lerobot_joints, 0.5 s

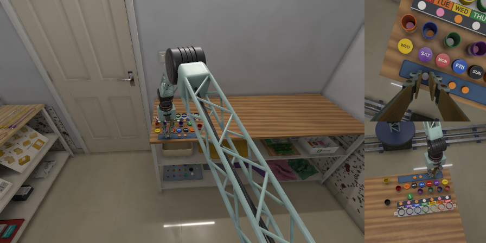R joints -15 67 68 0 45 4, 973 255 29, 0 0 -100, 19 -98 0, 21. Torso joints 208. Camera 66 205 870, 78 -5 -62, -6 -100 0
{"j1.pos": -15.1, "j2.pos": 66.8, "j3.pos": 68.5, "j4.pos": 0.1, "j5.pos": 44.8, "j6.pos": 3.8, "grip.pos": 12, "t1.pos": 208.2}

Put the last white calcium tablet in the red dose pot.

{"j1.pos": -13.7, "j2.pos": 65.9, "j3.pos": 68.5, "j4.pos": 0.1, "j5.pos": 45.8, "j6.pos": 2.3, "grip.pos": 10, "t1.pos": 208.2}
